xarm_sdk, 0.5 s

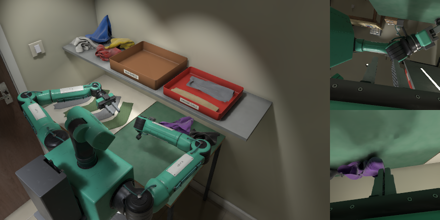R 618 98 858, 75 6 -66, -8 100 0, 2. L 441 263 1001, -17 -96 -21, 98 -18 -1, 29. Base. Camera -263 -590 1960, 61 44 -66, 60 -80 3
right.set_servo_cartesian([618.4, 97.8, 857.9, -180.0, 48.5, -175.6])
right.set_gripper_position(12)
left.set_servo_cartesian([441.0, 263.3, 1000.8, -178.2, 77.9, 81.6])
left.set_gripper_position(224)
base.move(0.0, 0.0, 0.0)

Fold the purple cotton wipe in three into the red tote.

right.set_servo_cartesian([616.2, 97.3, 858.8, -179.9, 48.4, -175.1])
right.set_gripper_position(0)
left.set_servo_cartesian([441.1, 263.3, 1000.7, -178.2, 77.9, 81.6])
base.move(-0.1, 0.0, 0.0)
